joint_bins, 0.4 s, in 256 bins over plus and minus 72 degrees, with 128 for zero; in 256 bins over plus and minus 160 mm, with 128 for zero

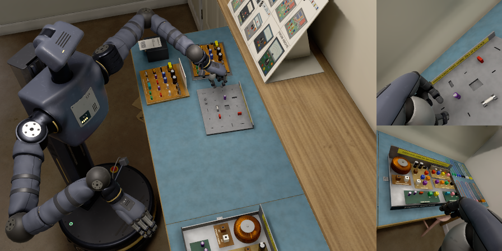R joints 68 58 -47 114 -119 92 -136, 544 -277 224, 0 0 -100, 100 0 0, 96, tips 15 -12 123, 21 106 124, 4 106 125, -13 107 122, -28 104 102. L joints 111 100 -120 117 51 -64 63, 427 522 79, -1 -1 -100, -81 -58 1, 7, tips 15 -31 124, 16 -63 125, 6 -44 75, -10 -41 66, -21 -39 60. Torso joints 636. Base. Camera 1069 -729 1486, -35 53 -77, 87 50 -6

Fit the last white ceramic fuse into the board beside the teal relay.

128 128 128 128 128 128 128 255 128 128 128 128 128 128 128 128 128 128 128 128 128 128 128 125 115 126 133 122 120 154 20 128 128 128 128 128 128 128 128 128 128 128 128 128 128 128 128 128 128 128
